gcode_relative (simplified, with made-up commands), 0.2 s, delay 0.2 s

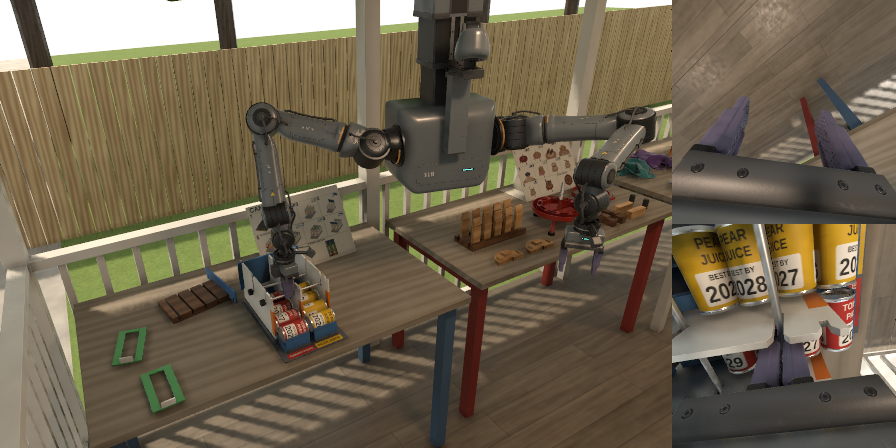R 89 -548 950, 1 0 -100, 96 28 1, 7. L 425 249 1098, 0 -1 -100, -54 -84 0, 74. Base. Camera 1455 -685 1872, -87 20 -44, 24 97 -4

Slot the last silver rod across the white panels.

T1 G91 G1 X0.0 Y0.0 Z-1.6 A-0.1 B0.0 C-0.5 S23.9
